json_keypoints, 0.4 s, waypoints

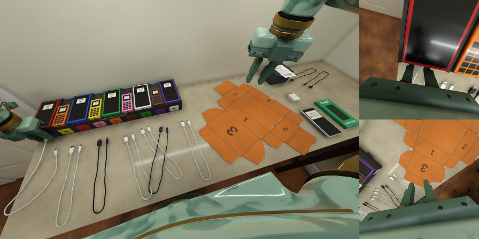R 408 -328 1032, 0 0 -100, -50 -87 0, 24. L 549 474 795, 4 0 -100, -1 -100 0, 25. Base. Camera 176 -20 1265, 54 -16 -83, -28 -96 0
{"right": {"points": [407.7, -328.7, 1152.3, 418.7, -309.1, 1032.3, 396.7, -347.6, 1032.2]}, "left": {"points": [544.1, 474.1, 915.2, 548.4, 451.6, 795.3, 548.8, 496.3, 795.3]}, "base": [0.0, 0.0, 0.000]}

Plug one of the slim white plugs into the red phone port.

{"right": {"points": [407.5, -328.8, 1152.4, 418.5, -309.2, 1032.4, 396.5, -347.7, 1032.3]}, "left": {"points": [529.1, 469.8, 988.5, 530.9, 449.6, 868.5, 531.3, 489.4, 868.4]}, "base": [0.1, 0.0, 0.000]}
